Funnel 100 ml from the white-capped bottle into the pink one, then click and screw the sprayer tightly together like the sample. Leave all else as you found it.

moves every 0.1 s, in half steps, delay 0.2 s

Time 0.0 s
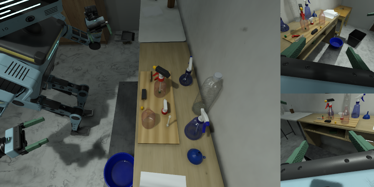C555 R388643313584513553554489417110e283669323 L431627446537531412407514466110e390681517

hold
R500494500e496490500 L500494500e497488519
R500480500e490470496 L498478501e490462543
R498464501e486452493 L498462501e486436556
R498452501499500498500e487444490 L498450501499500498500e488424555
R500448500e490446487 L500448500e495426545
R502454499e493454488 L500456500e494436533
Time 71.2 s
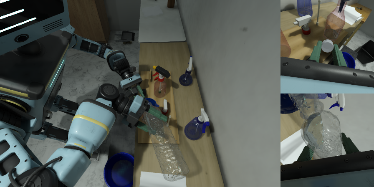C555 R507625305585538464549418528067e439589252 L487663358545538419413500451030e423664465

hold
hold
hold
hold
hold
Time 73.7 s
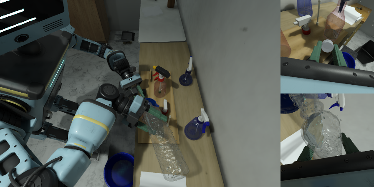C555 R507625305585538464549418529067e439589252 L487663358545538419413500451030e423664465

R501496502497500499500
R499496503497500499500
R499496503495500498500
R498496501
R500496500496500500500
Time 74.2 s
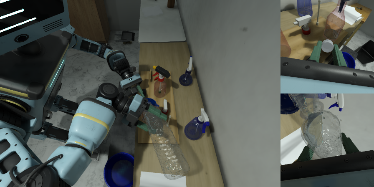C555 R507625305586536463548418532067e440588253 L487663358545538419413500451030e423664465

R500496500
R501496502497500499500
R499496503497500497500
R499498503496500500500e502490506
R499498503496500500500e502482510
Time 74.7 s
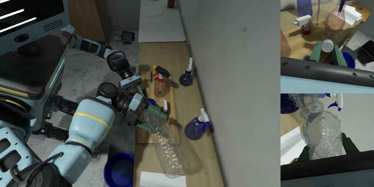C555 R507624306586534462548419535067e440588254 L487663358545538419413500451030e423664465

R501496502e500478511
R500498500497500499500e499482509
R500496500496500500500
R499496503496500500500
R499496503
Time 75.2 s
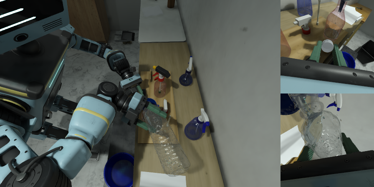C555 R507623306586532461547420537067e441584256 L487663358545538419413500451030e423664465

R499496503497500499500
R500498500497500499500
R500498500
hold
hold
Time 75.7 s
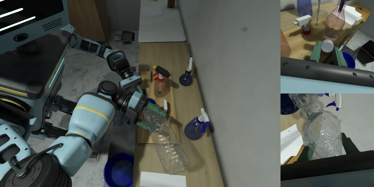C555 R507622306586530460546421540067e441583257 L487663358545538419413500451030e423664465

hold
hold
hold
hold
hold
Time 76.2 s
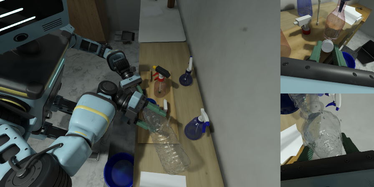C555 R507622306586530460546421540067e441583257 L487663358545538419413500451030e423664465

hold
hold
hold
hold
hold
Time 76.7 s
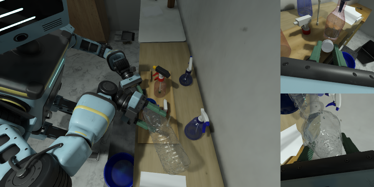C555 R507622306586530460546421540067e441583257 L487663358545538419413500451030e423664465

hold
hold
hold
hold
hold
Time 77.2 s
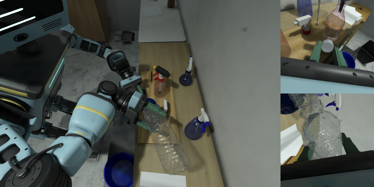C555 R507622306586530460546421540067e441583257 L487663358545538419413500451030e423664465

hold
hold
hold
hold
hold
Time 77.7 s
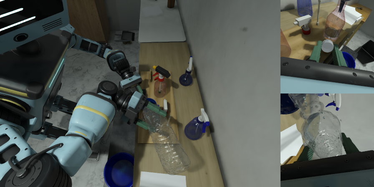C555 R507622306586530460546421540067e441583257 L487663358545538419413500451030e423664465

hold
hold
hold
hold
hold
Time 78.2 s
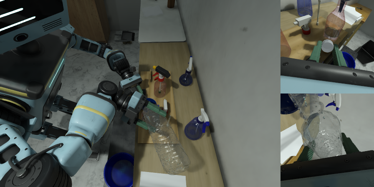C555 R507622306586530460546421540067e441583257 L487663358545538419413500451030e423664465

hold
hold
hold
hold
hold
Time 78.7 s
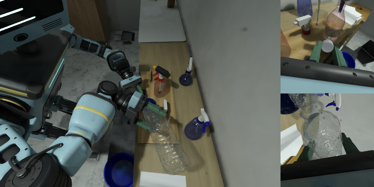C555 R507622306586530460546421540067e441583257 L487663358545538419413500451030e423664465

hold
hold
hold
hold
hold
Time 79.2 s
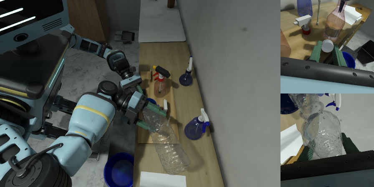C555 R507622306586530460546421540067e441583257 L487663358545538419413500451030e423664465

hold
hold
hold
hold
hold
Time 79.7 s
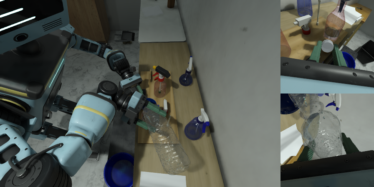C555 R507622306586530460546421540067e441583257 L487663358545538419413500451030e423664465

hold
hold
hold
hold
hold
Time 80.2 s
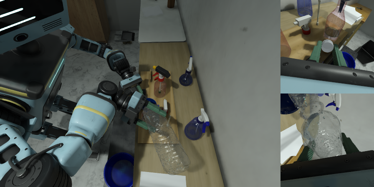C555 R507622306586530460546421540067e441583257 L487663358545538419413500451030e423664465

hold
hold
hold
hold
hold
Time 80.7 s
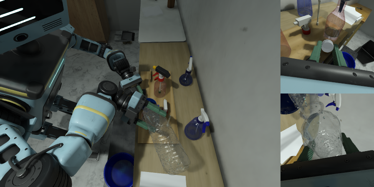C555 R507622306586530460546421540067e441583257 L487663358545538419413500451030e423664465

hold
hold
hold
hold
R501500502497500499500
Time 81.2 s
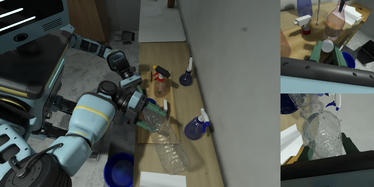C555 R507622306586530460546421540067e441583257 L487663358545538419413500451030e423664465

R499500503
R499500503497500499500
R499498503496500500500
hold
R500496500497502499500
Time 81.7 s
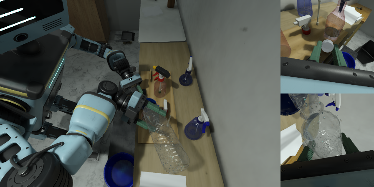C555 R507622307587529459546421541067e441583258 L487663358545538419413500451030e423664465

R500496500497500499500
R499496503497500499500
R499498503497500499500
R501498502496500500500
R501498502
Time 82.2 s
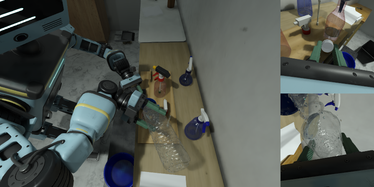C555 R507621307587527458545422543067e442582259 L487663358545538419413500451030e423664465

R499498503497500499500
R499498503497500499500e500490506
R498498501497500499500e499484509
R500496500497500499500e499484507
R501498502497500499500e499484509
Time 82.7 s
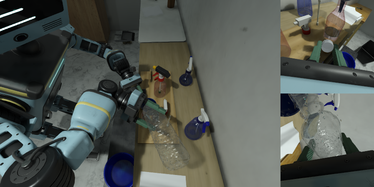C555 R507621308587526457545423546067e442581260 L487663358545538419413500451030e423664465

R499498503496500500500e500486511
R499498503
R499496503497500499500
R501496502497500499500
hold
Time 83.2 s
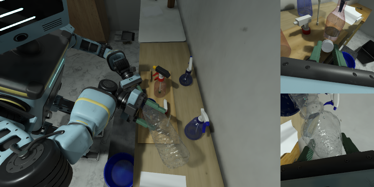C555 R506620308587524457545424548067e442578263 L487663358545538419413500451030e423664465

R499498503497500499500
R499496503496500500500
hold
hold
hold
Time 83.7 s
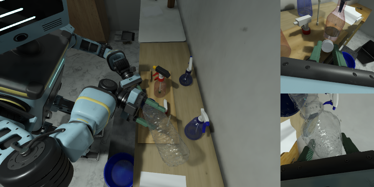C555 R506619309587522456544425550067e443577264 L487663358545538419413500451030e423664465

hold
hold
hold
hold
hold
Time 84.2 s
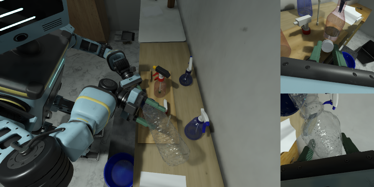C555 R506619309587522456544426550067e443577264 L487663358545538419413500451030e423664465

hold
hold
hold
hold
hold
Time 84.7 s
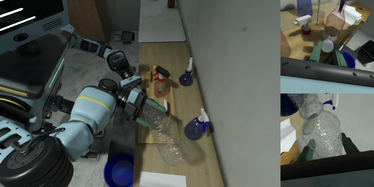C555 R506619309587522456544426550067e443577264 L487663358545538419413500451030e423664465

hold
hold
hold
hold
hold
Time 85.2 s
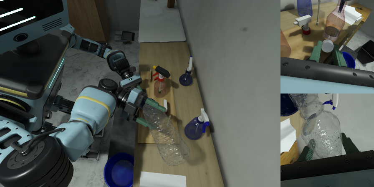C555 R506619309587522456544426550067e443577264 L487663358545538419413500451030e423664465

hold
hold
hold
hold
hold
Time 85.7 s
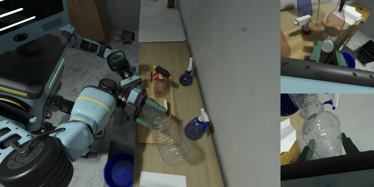C555 R506619309587522456544426550067e443577264 L487663358545538419413500451030e423664465

hold
hold
hold
hold
hold
